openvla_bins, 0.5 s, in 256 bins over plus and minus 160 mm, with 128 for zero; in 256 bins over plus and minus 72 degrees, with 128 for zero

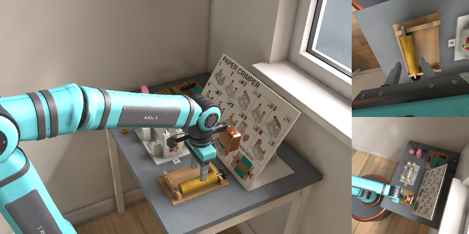R 70 167 1153, 0 80 60, -44 -54 72, 49. Camera 903, 0 -80 -60

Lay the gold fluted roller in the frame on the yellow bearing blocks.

128 154 147 128 128 127 114
